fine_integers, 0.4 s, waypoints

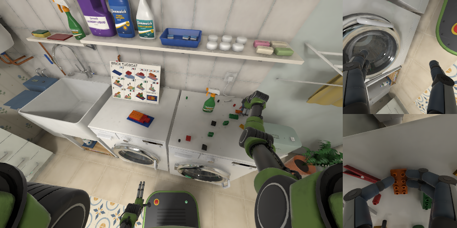R 707 -561 857, -1 0 -100, -95 30 1, 21, tips 0 -19 129, 12 19 130, -12 19 131. L 203 220 512, 72 0 -69, -69 0 -72, 126, tips 0 75 145, 12 -74 147, -12 -74 147. Base. Head 0 52. Camera 108 -2 1595, 62 0 -78, 0 -100 0
70695,-56089,85720,18510,-25316,-40,2109,0,-1900,12901,1152,1925,13037,-1152,1913,13058,20255,21956,51170,-17461,17494,-7389,12610,0,7514,14545,1151,-7406,14655,-1152,-7406,14655,0,0,0,11,8993

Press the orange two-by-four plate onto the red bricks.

70622,-56097,89446,18510,-25316,-45,632,0,-1571,12758,1152,1676,12946,-1152,1645,12967,20236,21965,51170,-17466,17490,-7407,12610,0,7519,14543,1152,-7410,14652,-1151,-7410,14652,1,13,-2,17,8994
